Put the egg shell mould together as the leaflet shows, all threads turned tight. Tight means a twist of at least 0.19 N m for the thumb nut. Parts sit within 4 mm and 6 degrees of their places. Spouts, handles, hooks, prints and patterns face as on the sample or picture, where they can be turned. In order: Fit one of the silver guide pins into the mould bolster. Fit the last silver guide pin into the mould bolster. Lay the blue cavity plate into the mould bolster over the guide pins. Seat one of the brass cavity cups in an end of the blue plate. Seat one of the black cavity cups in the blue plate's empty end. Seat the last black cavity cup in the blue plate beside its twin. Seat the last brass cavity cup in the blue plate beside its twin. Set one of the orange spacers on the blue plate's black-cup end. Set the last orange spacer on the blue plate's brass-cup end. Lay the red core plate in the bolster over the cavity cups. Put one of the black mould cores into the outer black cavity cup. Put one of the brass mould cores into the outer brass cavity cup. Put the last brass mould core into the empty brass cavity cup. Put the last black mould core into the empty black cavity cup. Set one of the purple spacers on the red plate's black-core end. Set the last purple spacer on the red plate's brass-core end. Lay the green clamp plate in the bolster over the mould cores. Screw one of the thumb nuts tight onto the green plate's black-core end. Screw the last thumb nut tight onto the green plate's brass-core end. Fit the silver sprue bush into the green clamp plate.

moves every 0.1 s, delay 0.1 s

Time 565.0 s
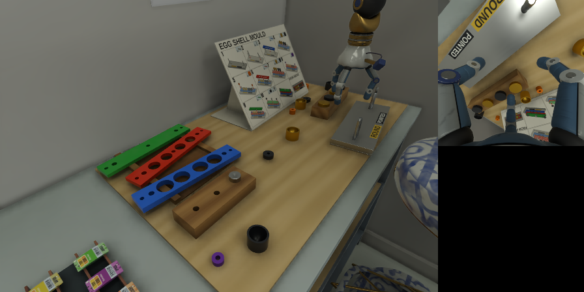C533 R592575431501600501405500530098t500443646i550529647m451528647e611458373

R455504477499506500500
R455503477500506500500
R454503477500506501500
R454503477500506501500
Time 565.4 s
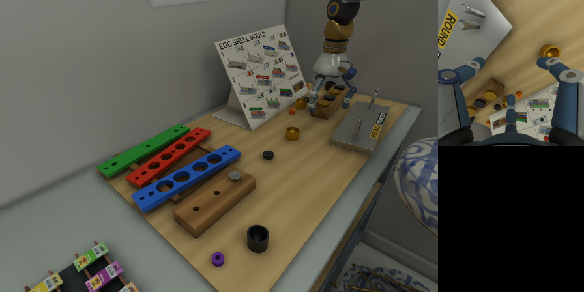C533 R571576421501600501408500539098t500443646i550529647m451528647e602459369

R455504476500506501500
R454504476500506501500
R454503477500506501500e475510488
R454503477500506501500
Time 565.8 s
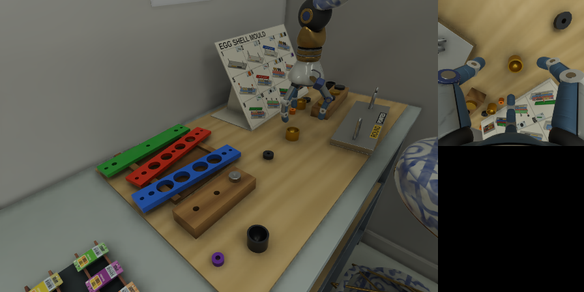C533 R550578410500600501412500548098t500443646i550529647m451528647e592462365

R454503476500506500500
R455503477500506500500
R455504477500506501500
R455504477500507501500
